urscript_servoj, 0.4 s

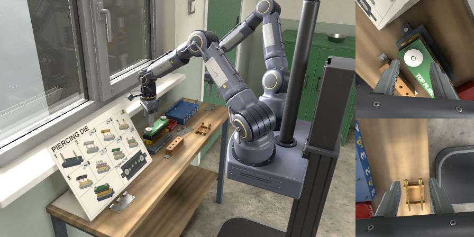R joints 28 24 12 111 -35 44 -81, 401 -339 172, 0 0 -100, -100 1 0, 40. L joints -36 63 -37 74 17 55 56, 563 61 154, 0 0 -100, 77 -64 0, 44. Torso joints 540. Base. Camera -135 1178 862, 39 -79 -46, -89 -45 1
servoj([0.4874, 0.4200, 0.2045, 1.9432, -0.6182, 0.7733, -1.4224]) # right
rq_move(162) # right
servoj([-0.6307, 1.1056, -0.6525, 1.2868, 0.2906, 0.9678, 0.9729]) # left
rq_move(153) # left
set_torso([0.540])
set_base([0.000, 0.000, 0.0000])

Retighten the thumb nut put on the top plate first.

servoj([0.4874, 0.4209, 0.2040, 1.9436, -0.6189, 0.7719, -1.4218]) # right
servoj([-0.6244, 1.1731, -0.6904, 1.2966, 0.3727, 0.9149, 1.0854]) # left
set_base([0.000, 0.000, -0.0001])
